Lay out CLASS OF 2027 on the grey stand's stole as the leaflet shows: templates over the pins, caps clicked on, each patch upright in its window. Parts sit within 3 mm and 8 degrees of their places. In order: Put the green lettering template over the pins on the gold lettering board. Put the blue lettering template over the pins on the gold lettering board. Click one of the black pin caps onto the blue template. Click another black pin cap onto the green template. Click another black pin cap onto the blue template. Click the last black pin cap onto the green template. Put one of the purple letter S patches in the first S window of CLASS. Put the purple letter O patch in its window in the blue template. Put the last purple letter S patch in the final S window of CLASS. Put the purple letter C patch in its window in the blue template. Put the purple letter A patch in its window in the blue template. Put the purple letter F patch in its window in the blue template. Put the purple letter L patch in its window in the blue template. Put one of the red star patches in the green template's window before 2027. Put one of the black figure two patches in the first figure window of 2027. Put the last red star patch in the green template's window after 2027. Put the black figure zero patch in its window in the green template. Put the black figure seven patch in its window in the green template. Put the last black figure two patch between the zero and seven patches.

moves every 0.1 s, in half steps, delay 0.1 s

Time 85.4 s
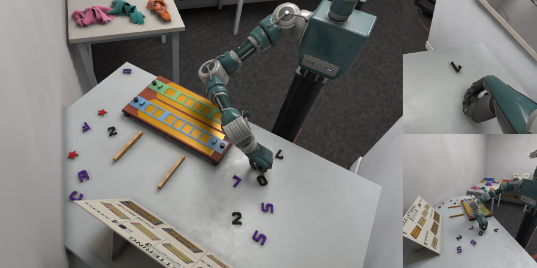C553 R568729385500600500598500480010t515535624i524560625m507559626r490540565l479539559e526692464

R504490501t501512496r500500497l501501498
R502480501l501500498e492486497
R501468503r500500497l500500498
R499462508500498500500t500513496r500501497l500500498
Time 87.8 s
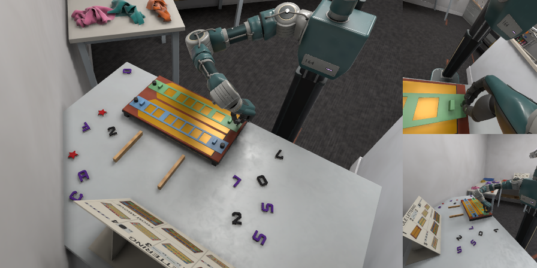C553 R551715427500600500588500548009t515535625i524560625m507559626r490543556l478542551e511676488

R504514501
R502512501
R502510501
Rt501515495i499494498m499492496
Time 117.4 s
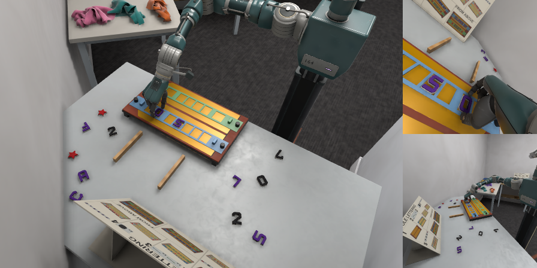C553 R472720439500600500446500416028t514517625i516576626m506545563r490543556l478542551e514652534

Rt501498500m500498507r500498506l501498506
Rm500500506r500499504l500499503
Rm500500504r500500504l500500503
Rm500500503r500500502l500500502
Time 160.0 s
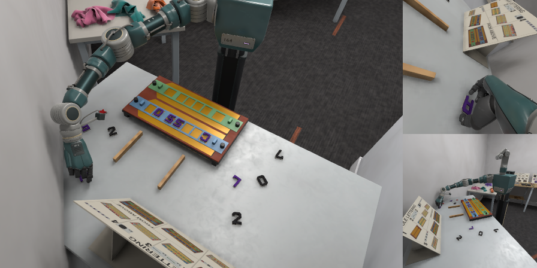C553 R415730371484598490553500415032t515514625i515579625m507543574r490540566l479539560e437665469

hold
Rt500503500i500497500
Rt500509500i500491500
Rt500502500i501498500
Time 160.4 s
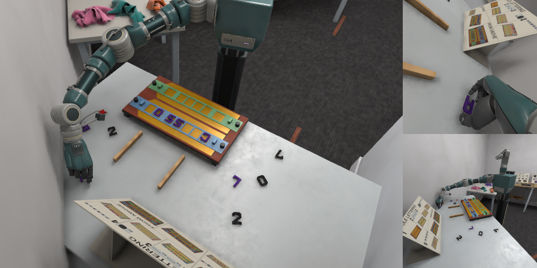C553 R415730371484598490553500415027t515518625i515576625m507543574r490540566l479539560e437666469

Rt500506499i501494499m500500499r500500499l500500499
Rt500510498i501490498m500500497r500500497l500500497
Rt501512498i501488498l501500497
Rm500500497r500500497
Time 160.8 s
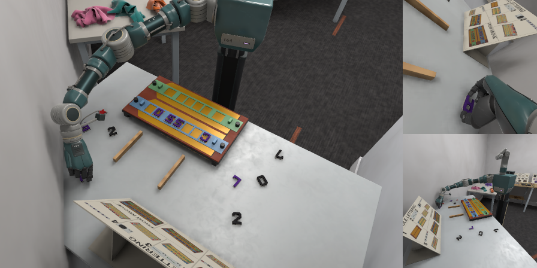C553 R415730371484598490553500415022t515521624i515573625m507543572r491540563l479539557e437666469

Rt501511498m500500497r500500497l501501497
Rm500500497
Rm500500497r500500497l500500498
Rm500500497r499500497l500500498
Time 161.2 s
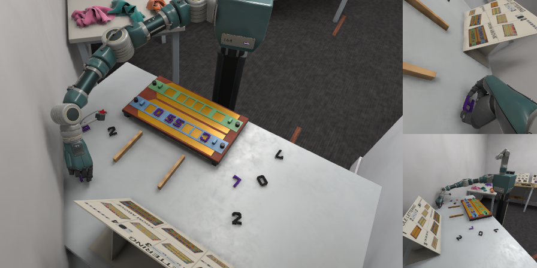C553 R415730371484598490553500415022t515521624i515573625m507543568r491540560l480540555e437666469

hold
R503488503m500500497r500501498l500501498
R505478504
R509468505
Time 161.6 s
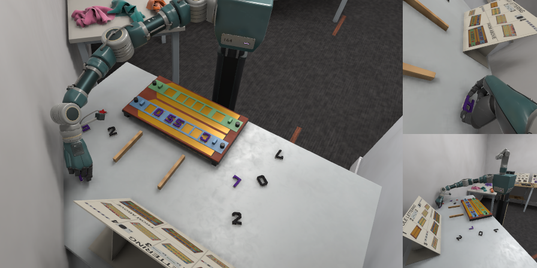C553 R415728371484598490553500415022t515521624i515573625m507543564r491540557l479540552e436665470

R518464510500498500500m500501499r499501499l500501499
R539460524500488500500
R562462538500474500500
R576470549501454498500m500501499r500502499
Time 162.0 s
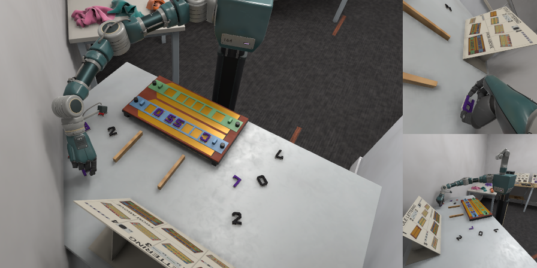C553 R421722374484598489558500418023t515521624i515573625m507544563r490541556l478541551e433662474

R585480554504438498500e490498518
R589488555505432497500e496500507
R589488555505430497500e500502503
R591490556504428498500e502502494
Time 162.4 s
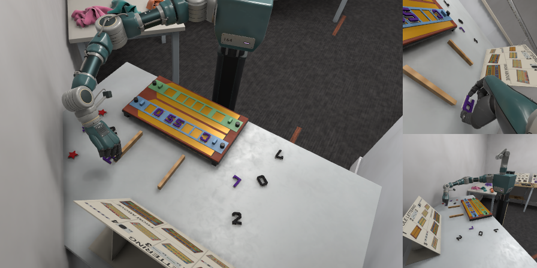C553 R441717386492599486590501457023t515521624i515573625m507545563r490543556l478541551e429661481

R591490556504428498500e505498491
R589490555505430497500
R589488555507430498500
R589490555506428499500
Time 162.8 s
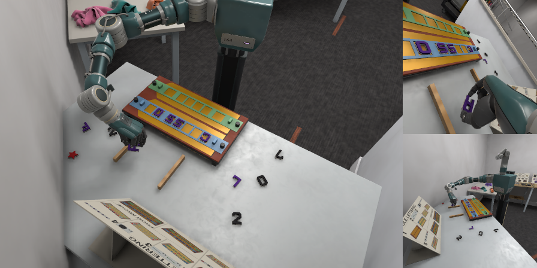C553 R457716396500599486600501500023t515521624i515573625m507545563r490543556l478541551e430660480

R591490553504428501500
R591490553504430501500
R592490555504430501500e522496461
R592490555506428502500
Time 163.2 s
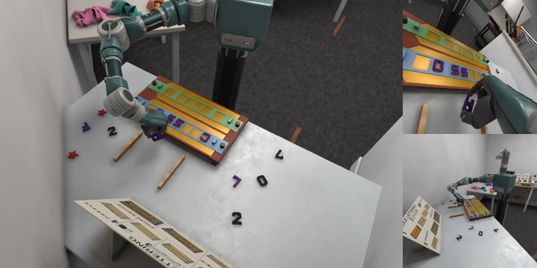C553 R479713409505599490583501556023t515521624i515573625m507545563r490543556l478541551e434660473

R591490553506432502500
R588496551504446501500
R577504548503464500500
R552516535502482501500
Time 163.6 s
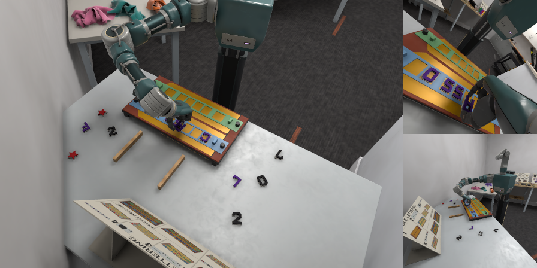C553 R497713420507600495555500584023t515521624i515573625m507545563r490543556l478541551e439662466

R527522517
R512516507
hold
hold
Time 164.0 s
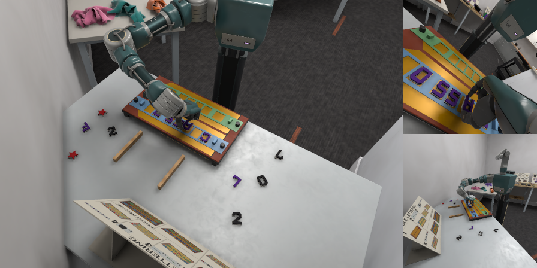C553 R500716422507600496553500585023t515521624i515573625m507545563r490543556l478541551e440663465

hold
R502506501498500499500e499498502
R502514501e497500503
R502516501
R502514501
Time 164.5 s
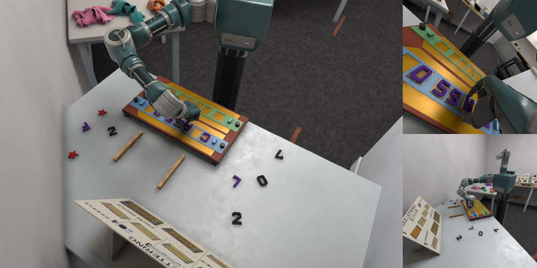C553 R500718422507600495553500585023t515521624i515573625m507545563r490543556l478541551e439663465

R502508501
hold
R503500503
hold
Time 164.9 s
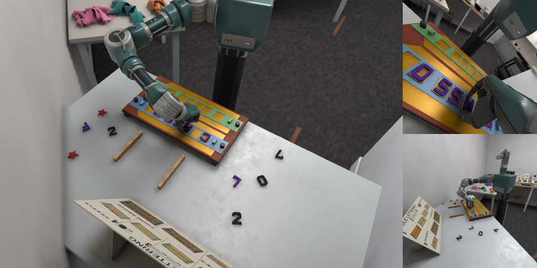C553 R500719422507600495553500585023t515521624i515573625m507545563r490543556l478541551e440664465

hold
hold
R502500501
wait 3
Rt500506499i501495499
Rt501500500i500499500
Rt500499500i500501500
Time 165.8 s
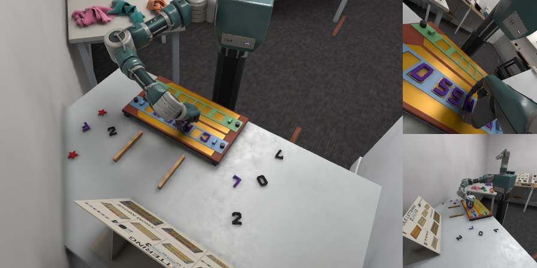C553 R500720422507600495553500585024t515520624i515574625m507545563r490543556l478541551e440664465

Rt500498500i500501500
Rt500498500i500502500
Rt500497500i500503500
Rt500496500i500503500m500500501r500500501l500500501
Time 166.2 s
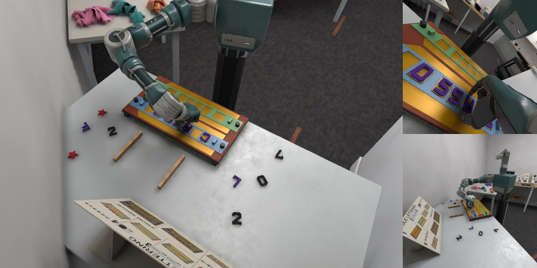C553 R500720422507600495553500585028t515517624i515576625m507545563r490543556l478541551e440664465

Ri500503500m500499505r500498504l500500503
Rm500498507r500499503l500499503
Rm500498508r500498506l501498505
Rm500500506r500499505l500499503
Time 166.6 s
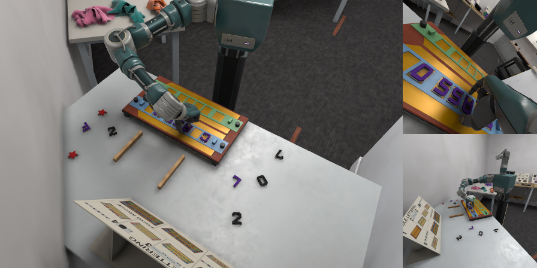C553 R500720422507600495553500585031t515515624i515579625m507543570r490541560l478540555e440664465

Rr500500504l500500503
Rm500501502r500500502l500500502
Rr500500502
hold
R502496501l501500501
R502488501r500500501e500488500
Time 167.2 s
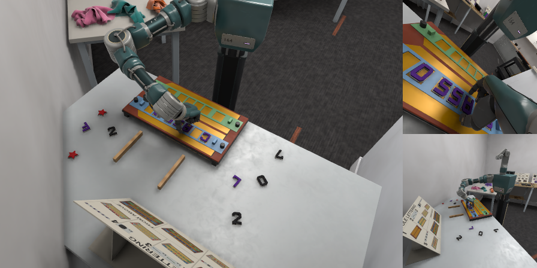C553 R500720422507600495553500585032t515514624i515579625m507544574r490540565l478540558e440664465

R502474501e500474500
R502462501e500464500
R503452503e500460500
R503450503e500458500
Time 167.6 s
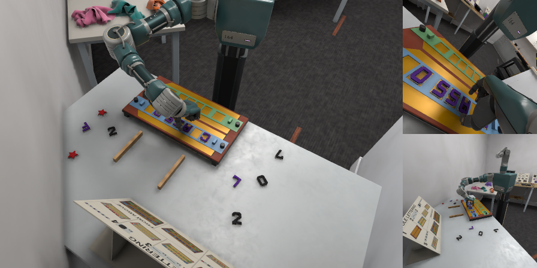C553 R500715422507600495553500585032t515514624i515579625m507544574r490540566l479540559e439659465

R502454501e500458500
R502456501e500458500
R502458501e500458500
R503458503e500458500
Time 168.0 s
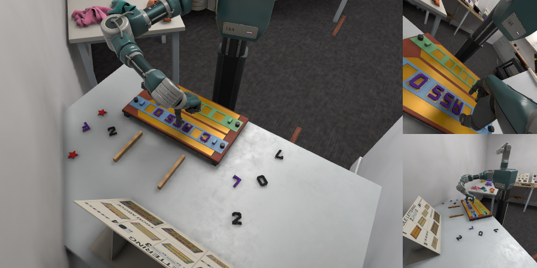C553 R500703422507600495553500585032t515514624i515579625m507544574r490540566l479540559e439648465

R503458503e500460500
R503460503e500462500
R502462501e500464500
R502464501e500464500
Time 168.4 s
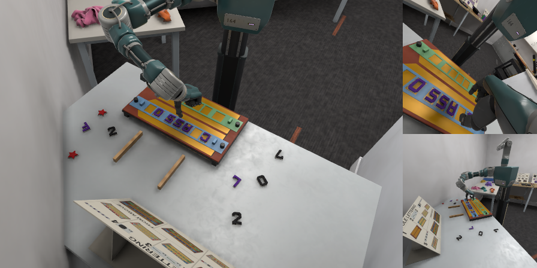C553 R500695422507600495553500585032t515514624i515579625m507544574r490540566l479540559e439639465

R504462501e500464500
R504464501e500466500
R503466503e500468500
R503470503e499468502
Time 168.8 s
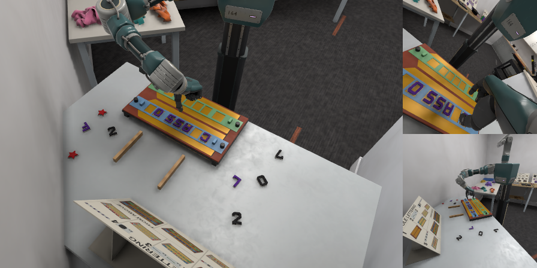C553 R500687422507600495553500585032t515514624i515579625m507544574r490540566l479540559e439632465

R502472501e500470500
R502478501e502474501
Re502484501
hold
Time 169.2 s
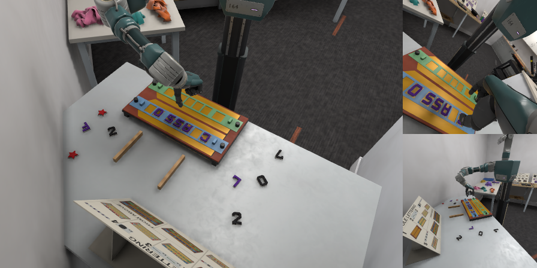C553 R500682422507600495553500585032t515514624i515579625m507544574r490540566l479540559e440626465

R503500503
hold
hold
hold
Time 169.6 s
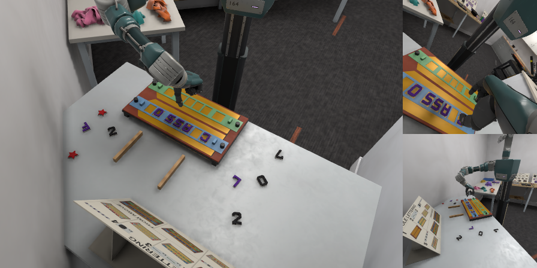C553 R500682422507600495553500585032t515514624i515579625m507544574r490540566l479540559e440626465

Re502522504
Re505540507
Re508550509
R504498501500500500500e512546504
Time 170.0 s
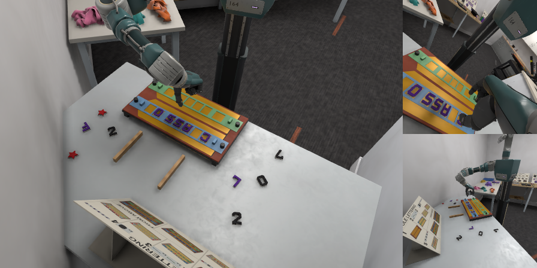C553 R500682422507600495553500585032t515514624i515579625m507544574r490540566l479540559e441633466

Re513546506
Re515548507
hold
hold
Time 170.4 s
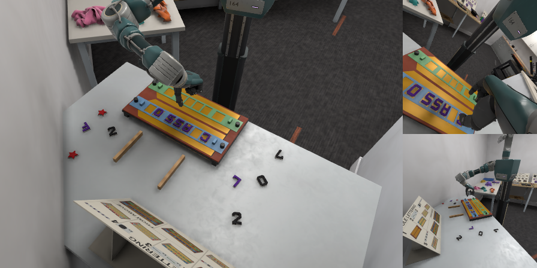C553 R500682422508600495553500585032t515514624i515579625m507544574r490540566l479540559e443640467

hold
hold
R496498502
R489498501e492488504
R478500498e486478504
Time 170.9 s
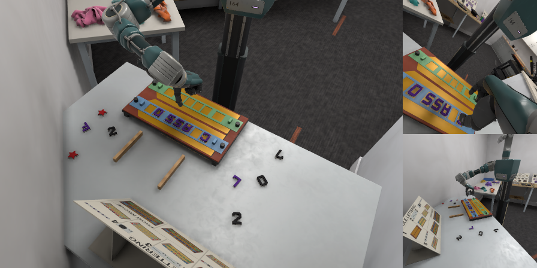C553 R499682422507600495553500585032t515514624i515579625m507544574r490540566l479540559e443641468

R473500496e486476504
R468498495e487478507
R467498493e487476507
R465500495e488484508
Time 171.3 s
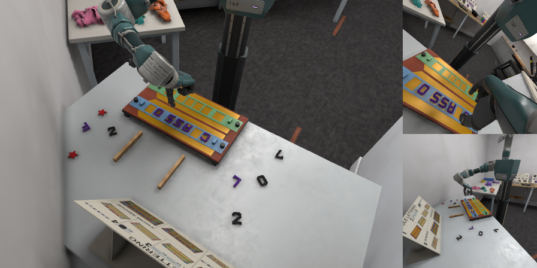C553 R491682420508600495553500585032t515514624i515579625m507544574r490540566l479540559e439635469

R464498494e491490508
R464498494e492492506
R465498495
R465498495
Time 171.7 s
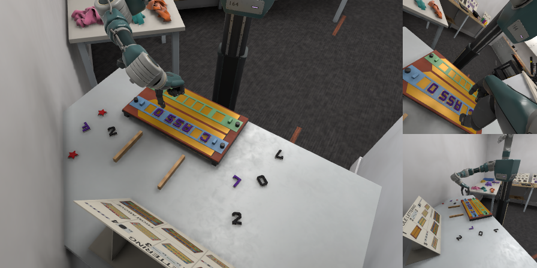C553 R483682419508600496553500585032t515514624i515579625m507544574r490540566l479540559e438634471

R465498495e493486505
R465500495e491476505
R465500495e493482502
R465498495e496492502
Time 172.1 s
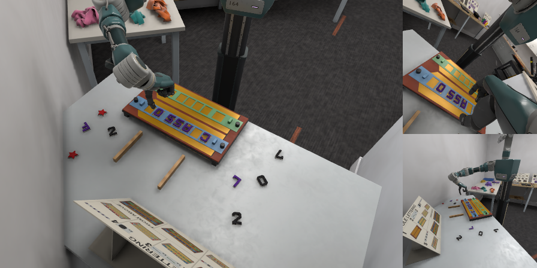C553 R475682417508600495553500585032t515514624i515579625m507544574r490540566l479540559e436630472

R464500497e496496505
R464500497
R466500498
R466500498e497490500
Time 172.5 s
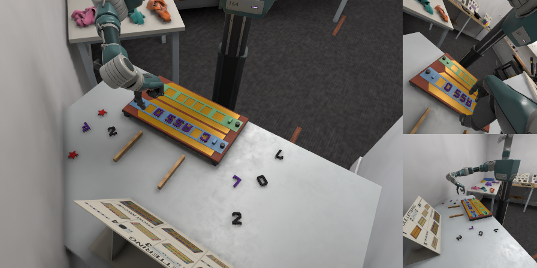C553 R467682416508600495553500585032t515514624i515579625m507544574r490540566l479540559e435629473

R464500497e496480499
R464500497e497480497
R464500499500502500500
R464502499500514500500
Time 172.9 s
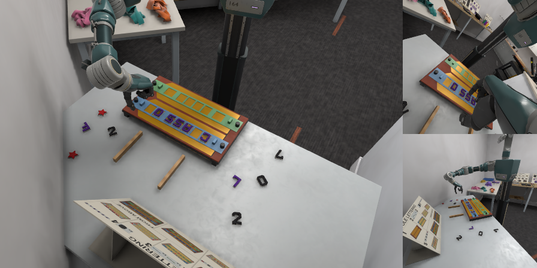C553 R459683415508600496553500585032t515514624i515579625m507544574r490540566l479540559e434626473

R464502499499528502500
R466502501500548503500
R465502502502566501500
R466502503500574500500
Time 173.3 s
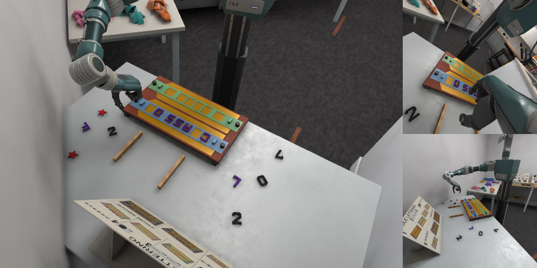C553 R451683415505600494574500568032t515514624i515579625m507544574r490540566l479540559e432626476

R466502503500576500500
R466504503500576500500
R466504503500576500500
R466504503500576500500
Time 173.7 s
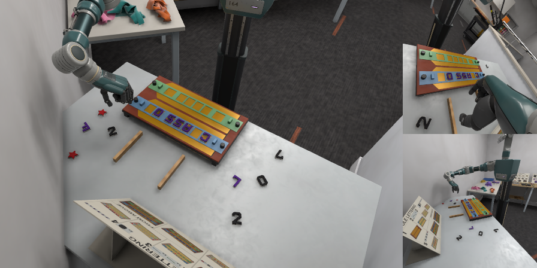C553 R443684415501600493598500518032t515514624i515579625m507544574r490540566l479540559e427627488

R466504503500576500500
R466504503500576500500
R467504506500576500500
R467506509500574500500
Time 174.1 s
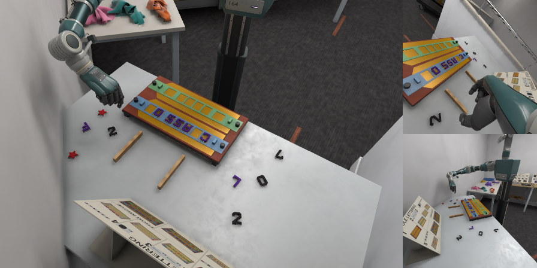C553 R434686416497600495589500455032t515514624i515579625m507544574r490540566l479540559e423624505

R467508509500574500500
R467508509500576500500
R467508509498576499500
R468510510498576499500
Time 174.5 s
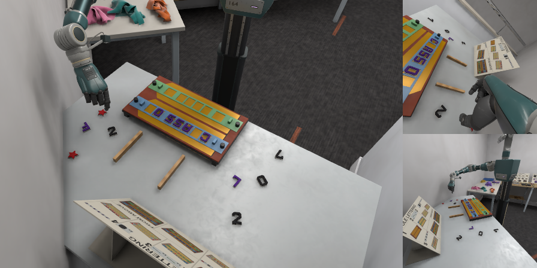C553 R426688417495600498552500415032t515514624i515579625m507544574r490540566l479540559e421620517

R470510512498576499500
R471510513500574500500
R471512513500574500500
R473512511498574499500
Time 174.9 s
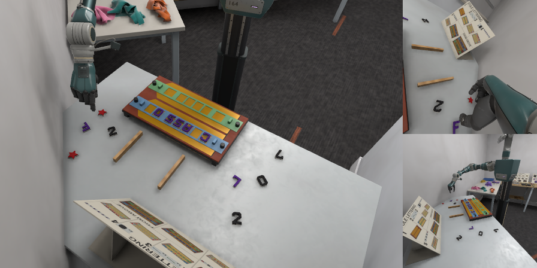C553 R419691420495600500499500400032t515514624i515579625m507544574r490540566l479540559e421617522

R473514511498572499500
R471518513500574497500
R471520510498576499500e498506477
R474520510500576500500e500512472
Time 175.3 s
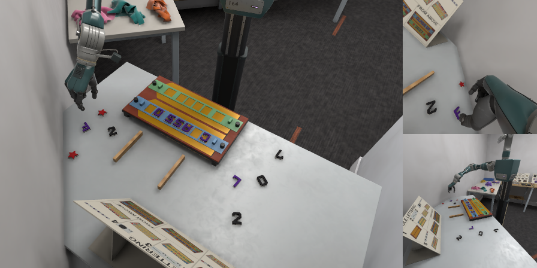C553 R413694422498600502454500411032t515514624i515579625m507544574r490540566l479540559e421618522

R475520508500578500500
R476528511500578500500
R477528509499578502500
R482530509500578500500
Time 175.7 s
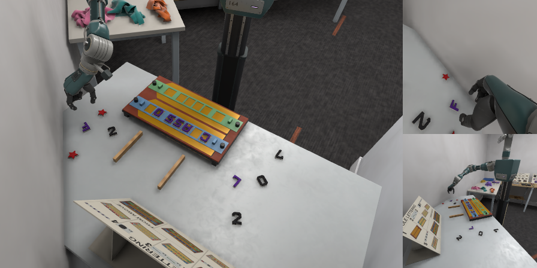C553 R407699424499600502413500450032t515514624i515579625m507544574r490540566l479540559e421621515

R485532509498576499500
R487534507498576499500
R489534507500576500500
R493536505500576500500e523536431
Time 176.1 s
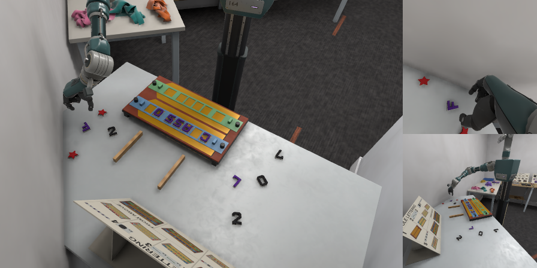C553 R403706425500600501400500504032t515514624i515579625m507544574r490540566l479540559e424629504

R497536503499576502500
R499536502499576502500
R500536503500576500500e536534431
R500534503500562500500e534526440
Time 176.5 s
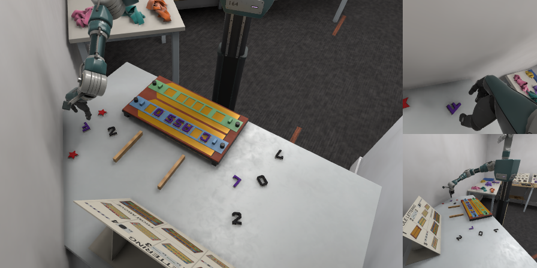C553 R402715425500600500418500558032t515514624i515579625m507544574r490540566l479540559e429637491

R502530501500542503500
R502526504500522500500
R502518504500508500500
hold
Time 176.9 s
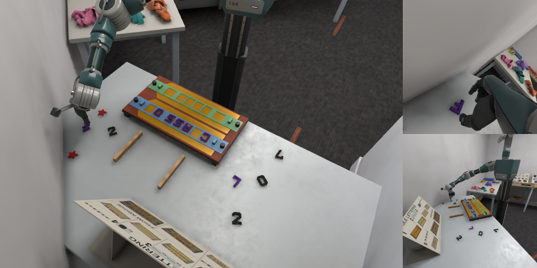C553 R402721425500600500437500578032t515514624i515579625m507544574r490540566l479540559e435642481

hold
hold
hold
R506512499
R506524499
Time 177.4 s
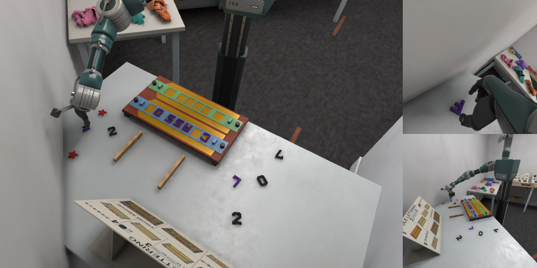C553 R402722426500600500437500578032t515514624i515579625m507544574r490540566l479540559e435642481

R507530501
R506526502
R507520501
R504514501
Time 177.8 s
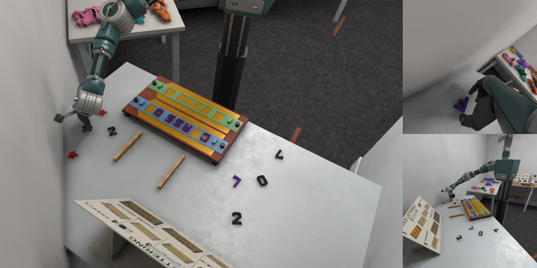C553 R403729425500600500437500578032t515514624i515579625m507544574r490540566l479540559e438646479

hold
hold
hold
R503498503t500506500i500495500
Rt500511500i500489500
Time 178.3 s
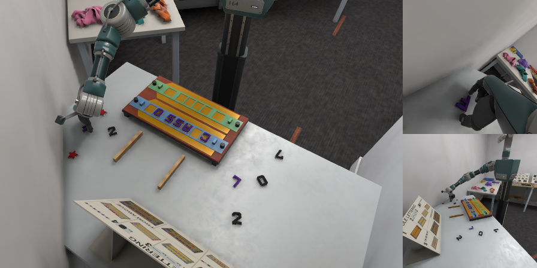C553 R403730425500600500437500578032t515515624i515579625m507544574r490540566l479540559e438646478

Rt500504500i500497500
Rt500507499i500494499m500500498r500500497l500500498
R503498503500502500500t500510498i501490498m500500497
Rm500500497r500500497l501500497
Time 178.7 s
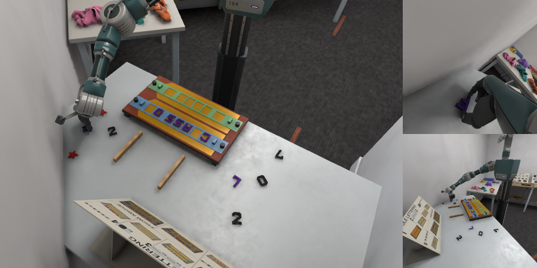C553 R403730425500600500437500578023t515520624i515574625m507544573r490540564l479540558e438646478

Rt501511498i502488498m500500497r500500497
Rm500500497r500500497l501500498
Ri501488498m500500497r500500497l500500498
Rm500500497r500500497l500500498
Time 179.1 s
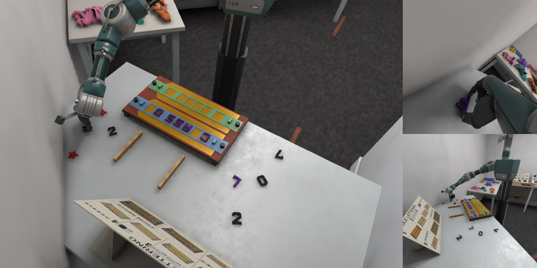C553 R403730425500600500438500578023t515521624i516573625m507544569r490540561l479540555e439646478

hold
R502492501m500500497r500501497l500501498
R502484501
R503478503
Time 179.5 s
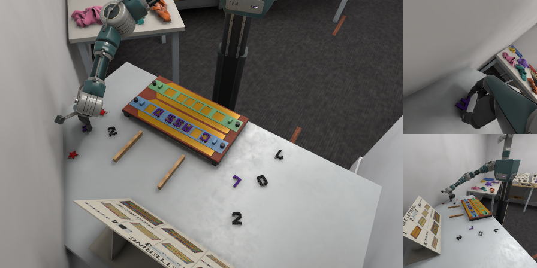C553 R402729425500600500438500578023t515521624i515573625m507544565r491541557l479541552e438646478

R503478503m500501498r499501499l500501499
R503472503
R503464503
R503456503r500502499
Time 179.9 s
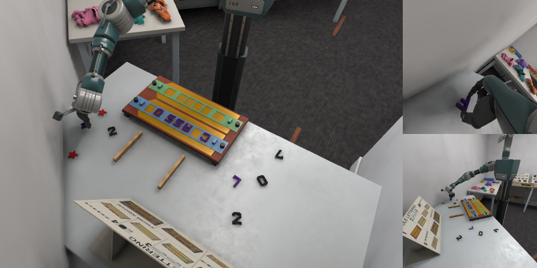C553 R403724425500600500438500578023t515521624i515573625m507545563r490542557l478541551e437644480

R503452503
R505450504e485474509
R505450504
R506450502500492500500
